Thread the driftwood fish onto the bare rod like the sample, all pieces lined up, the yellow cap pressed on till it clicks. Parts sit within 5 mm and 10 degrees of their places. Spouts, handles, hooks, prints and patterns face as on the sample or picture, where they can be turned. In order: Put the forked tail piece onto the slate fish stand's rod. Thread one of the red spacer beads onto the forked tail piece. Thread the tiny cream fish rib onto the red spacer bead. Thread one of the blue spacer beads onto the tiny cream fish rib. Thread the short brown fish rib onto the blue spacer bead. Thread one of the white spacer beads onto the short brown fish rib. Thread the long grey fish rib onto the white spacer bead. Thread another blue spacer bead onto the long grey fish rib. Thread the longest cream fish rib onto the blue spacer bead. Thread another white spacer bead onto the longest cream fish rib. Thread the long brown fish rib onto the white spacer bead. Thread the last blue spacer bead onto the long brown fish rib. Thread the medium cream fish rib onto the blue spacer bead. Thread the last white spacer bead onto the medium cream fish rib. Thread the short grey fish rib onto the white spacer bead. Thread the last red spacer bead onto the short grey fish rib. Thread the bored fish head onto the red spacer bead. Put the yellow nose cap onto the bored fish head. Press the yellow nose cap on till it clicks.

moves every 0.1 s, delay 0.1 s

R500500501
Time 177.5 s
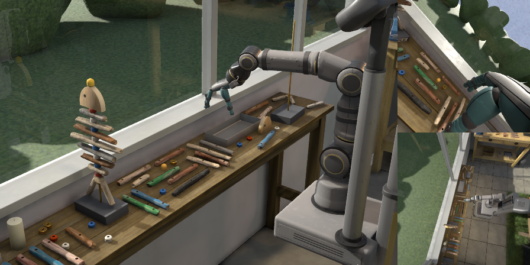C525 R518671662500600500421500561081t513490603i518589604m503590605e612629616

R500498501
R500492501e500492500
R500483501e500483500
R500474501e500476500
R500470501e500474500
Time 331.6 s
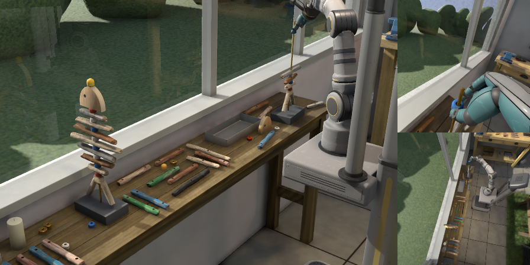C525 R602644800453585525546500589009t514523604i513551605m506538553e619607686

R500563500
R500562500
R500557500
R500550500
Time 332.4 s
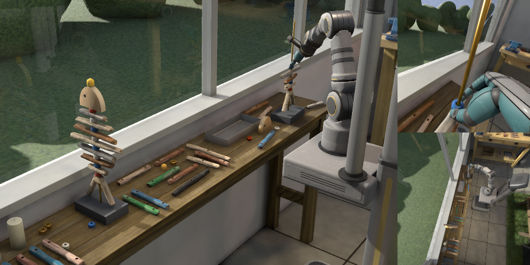C525 R602680800453585525547500588009t514523604i513551605m506538553e618609693

R500502500
hold
hold
R500501500t501510497i501491497
R500502500t500503499i500497499
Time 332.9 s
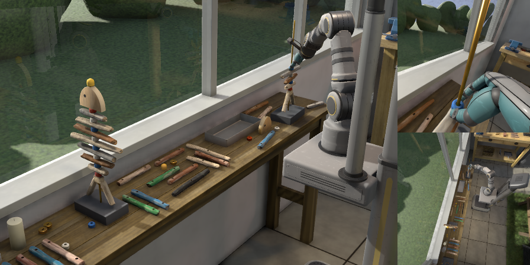C525 R602681800453585525547500588010t514523604i513551605m506538553e618610693

Rt500499500i500501500
Rt500499500i500501500
Rt500498500i500502500
R500499500t500498500i500502500
R506491497t500494500i500507500m500500501
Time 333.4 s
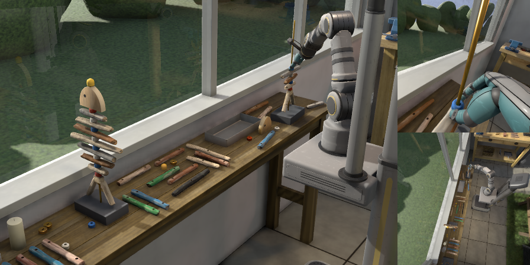C525 R602681800453585525547500588013t514521604i513553605m506538553e618610694

R514482491t499494500i500509500m500501503
R521474478t499497500i499506500m500498506
R523473464t499501500m500498506
R516482450m500499506
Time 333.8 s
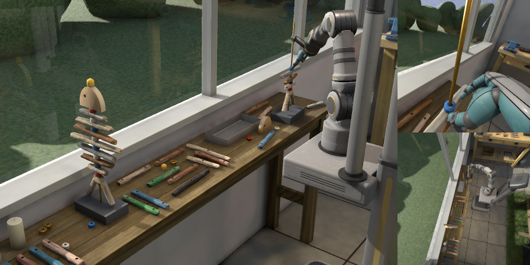C525 R606676797453585525547500588021t513516604i513561605m506538556e620608689

R504492441
R487501439
R473505442
R460507448499500500500
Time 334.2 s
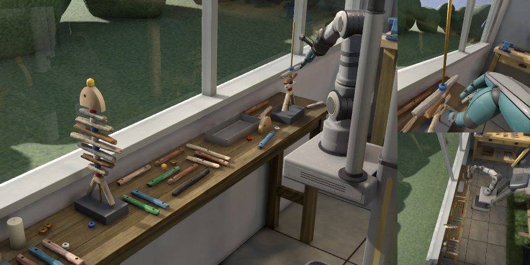C525 R607672775453584525547500588019t513517604i512561606m506537562e624604665

R451508454
R445508460499501500500
R443509464499502500500
R441511467499503500500
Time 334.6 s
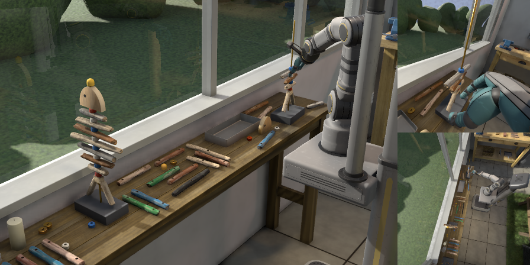C525 R590675759453585526548500588019t513517604i512561606m506537562e617606652

R441513467499503500500
R442518467500503500500
R444522466500502500500
R446526466499502500500
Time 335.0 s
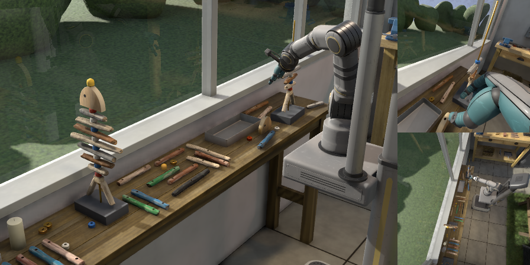C525 R572678749455585527551500586019t513517604i512561606m506537562e609609645

R448529466499502500500
R451533466499502500500
R453536465499502501500
R456539465499502501500
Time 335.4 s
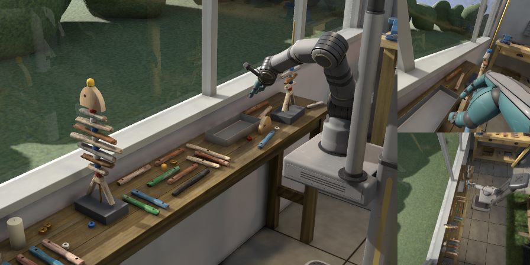C525 R551690735456585529554499584019t513517604i512561606m506537562e594619637

R458541466499503500500
R460543467499503500500
R460545468499503500500
R460546470500502500500
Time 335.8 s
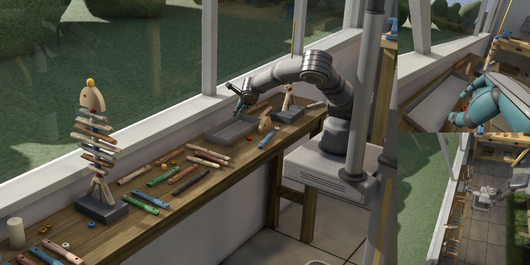C525 R536705723457585531558500582019t513517604i512561606m506537562e584631631

R460546473500502500500
R463546478499502500500
R466543483
R473536489499501500500
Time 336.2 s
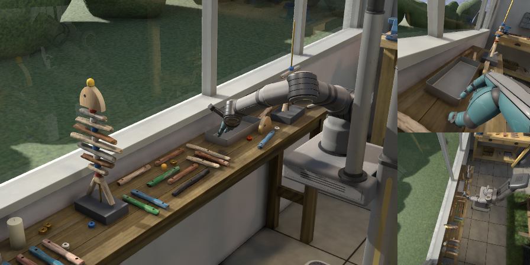C525 R523719714458585532560499580019t513517604i512561606m506537562e577643628

R481527494
R489515498
hold
R499501501
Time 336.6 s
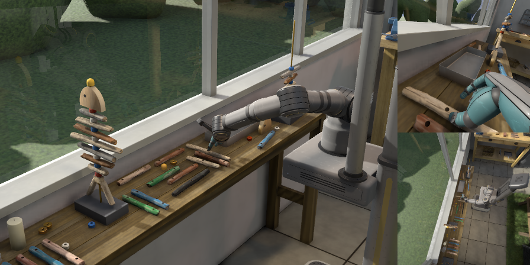C525 R516730711459585532561499579019t513517604i512561606m506537562e572652630

hold
hold
hold
R496507503
R493514506
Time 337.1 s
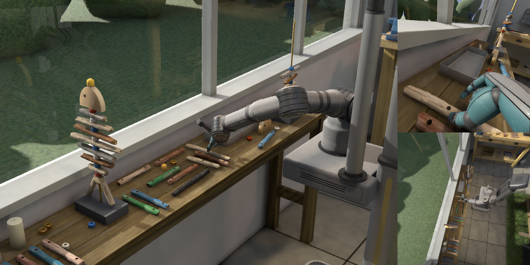C525 R515731711458585532561500579019t513517604i512561606m506537562e572652630

R492516507
R494512506
hold
hold
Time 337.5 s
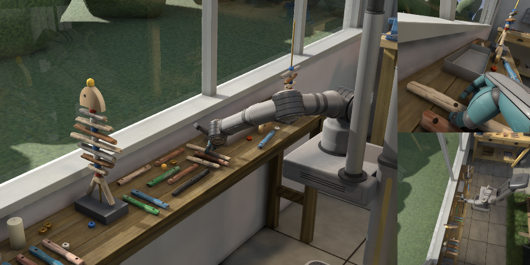C525 R513736713458585532561500579019t513517604i512561606m506537562e569657632

hold
R500500501t500503500i500496500
Rt500505500i500494500
Ri500494500
Rt500504500i501494500
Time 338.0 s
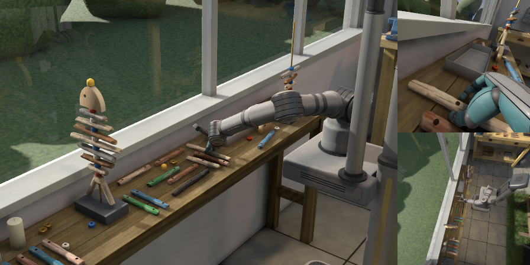C525 R512736713458585532561500579016t513520604i512558606m506537562e569657632

Rt500504500i501494500
Rt500502500i500497500
Rt500504499i500495498
Rt500509498i501490497m500500498
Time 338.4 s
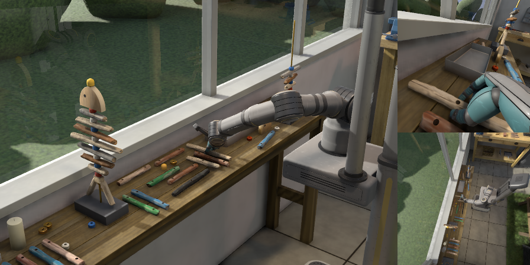C525 R512736713458585532561500580011t513522605i513554606m506537562e569657632

R500498500t501513496i502487495m500500497
R500488501t500509498i501492498
R500474500t500505499i500496499m500500497
R501457498500496501500i501496499e513468496
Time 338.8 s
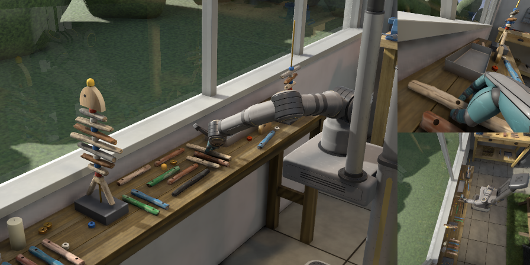C525 R512735713458585532561500579010t513523604i513553605m506537559e569656632

R502445494500492501500m500500497e520458495
R502442490500485500500
R503444487500481500500
R503448483500478500500t501506498i501493498m500500499
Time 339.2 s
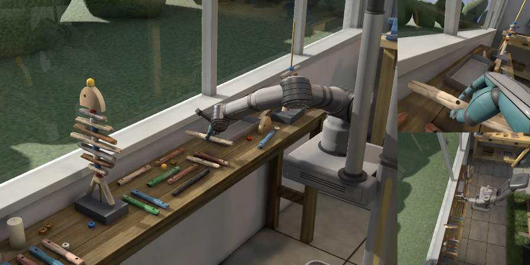C525 R512715710454585527550500586010t513523605i513554605m506537556e578639630

R503451481500477500500t501508498i501492498m500500498
R503453478500477500500t501509498i501491498
R503454477500478500500t501510498i501490497m500500498
R503454476500478500500t501511497i501489496
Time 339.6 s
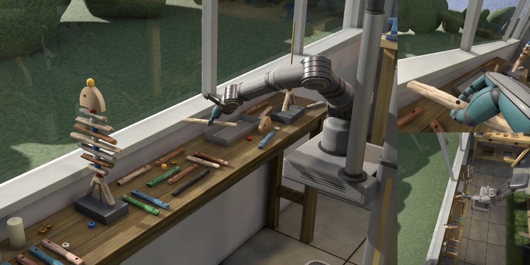C525 R513699704449585514528500596010t513523604i513553606m506537554e589627630

R503454477500477500500t502512497i502488496
R502453478500477500500e545466526
R501453478500477500500t501512497
R500456480500479500500
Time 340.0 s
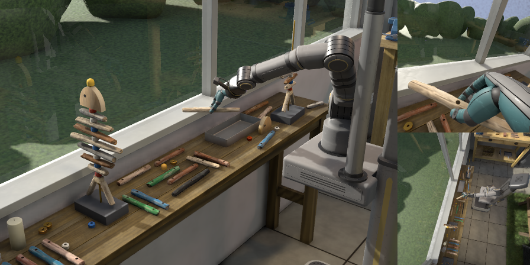C525 R514681693447585498496500600010t513523604i513553605m506537553e610612638

R500460483500481500500
R500468487500484500500
R500476491500488500500
R499486495
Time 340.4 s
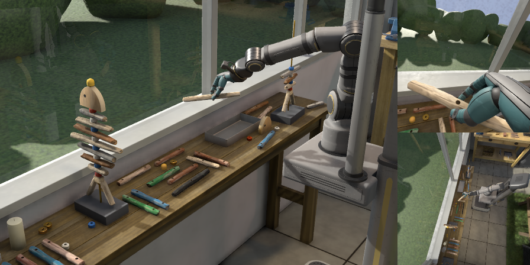C525 R514667687449585486473500596010t513523604i513553605m506537553e620607646

hold
Rt501510497i501491497m500501499
R500500501t501506498i500495498
Rt501505499i500496499m500500501
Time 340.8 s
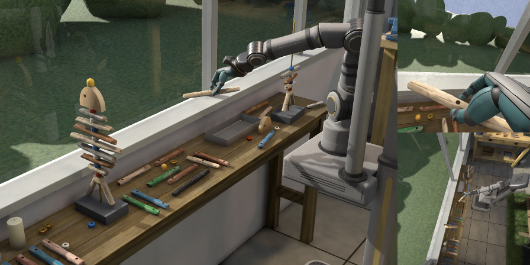C525 R514665685450585484470500595010t513523604i513553605m506538553e621607647

hold
Rm500499502
Ri501494499
hold
